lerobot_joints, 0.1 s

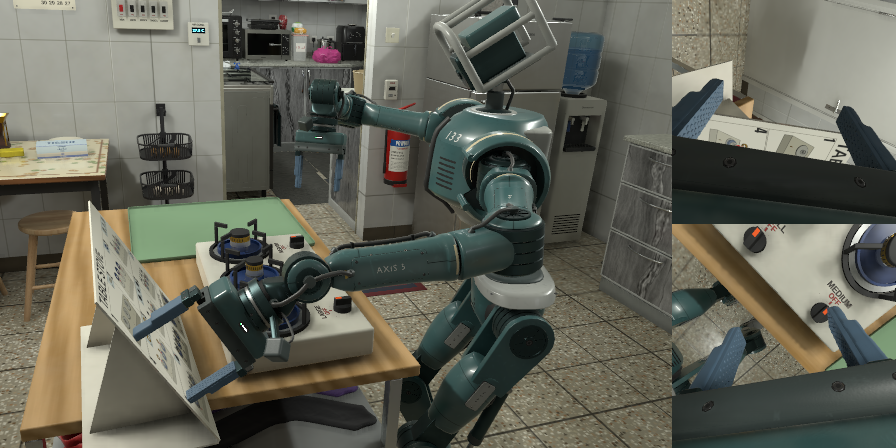R joints 94 21 -74 101 -83 92 3, 413 13 237, 4 25 -97, 98 -18 -1, 80. L joints 89 83 -95 71 76 -25 -72, 568 673 186, 82 28 -50, 47 16 87, 110. Torso joints 409. Base. Camera 355 1324 632, 1 -94 -35, -100 -2 4
{"right_j1.pos": 94.5, "right_j2.pos": 20.6, "right_j3.pos": -74.3, "right_j4.pos": 101.0, "right_j5.pos": -82.7, "right_j6.pos": 91.6, "right_j7.pos": 2.7, "right_grip.pos": 73, "left_j1.pos": 89.1, "left_j2.pos": 82.6, "left_j3.pos": -95.5, "left_j4.pos": 71.1, "left_j5.pos": 76.4, "left_j6.pos": -25.0, "left_j7.pos": -72.1, "left_grip.pos": 100, "t1.pos": 408.7, "forward.pos": 0.0, "left.pos": 0.0, "turn_left.pos": 0.0}

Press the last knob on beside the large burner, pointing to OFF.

{"right_j1.pos": 94.5, "right_j2.pos": 20.5, "right_j3.pos": -74.3, "right_j4.pos": 100.8, "right_j5.pos": -82.7, "right_j6.pos": 91.7, "right_j7.pos": 2.6, "right_grip.pos": 73, "left_j1.pos": 88.6, "left_j2.pos": 81.2, "left_j3.pos": -95.6, "left_j4.pos": 69.1, "left_j5.pos": 77.4, "left_j6.pos": -24.3, "left_j7.pos": -72.9, "left_grip.pos": 100, "t1.pos": 408.7, "forward.pos": 0.0, "left.pos": 0.0, "turn_left.pos": 0.0}
